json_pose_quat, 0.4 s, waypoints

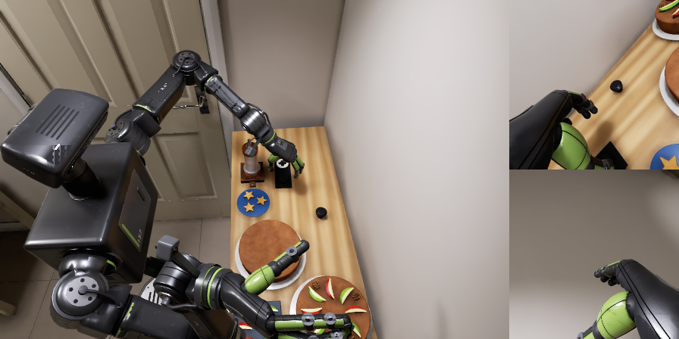R 487 -276 572, 94 30 17, 27 -94 20, 96, tips 15 -12 123, 21 106 124, 4 106 125, -13 107 122, -28 104 102. L 498 250 139, 0 -2 -100, -95 30 0, 73, tips 15 -3 124, 23 -91 125, 6 -91 125, -10 -40 66, -21 -39 59. Base. Camera 416 -413 992, -2 62 -78, 100 -3 -5
{"right": {"position": [0.487, -0.276, 0.572], "rotation": [0.039, -0.622, -0.165, -0.764], "gripper": 0.096, "thumb": [0.015, -0.012, 0.123], "index": [0.021, 0.106, 0.124], "middle": [0.004, 0.106, 0.125], "ring": [-0.013, 0.107, 0.122], "little": [-0.028, 0.104, 0.102]}, "left": {"position": [0.498, 0.250, 0.139], "rotation": [0.006, 0.591, -0.807, 0.007], "gripper": 0.073, "thumb": [0.015, -0.003, 0.124], "index": [0.023, -0.091, 0.125], "middle": [0.006, -0.091, 0.125], "ring": [-0.010, -0.040, 0.066], "little": [-0.021, -0.039, 0.059]}, "base": [0.000, 0.000, 0.000]}

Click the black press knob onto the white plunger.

{"left": {"position": [0.526, 0.226, 0.121], "rotation": [0.032, 0.808, -0.586, 0.058], "gripper": 0.072, "middle": [0.007, -0.091, 0.125], "ring": [-0.010, -0.040, 0.065], "little": [-0.022, -0.039, 0.059]}}
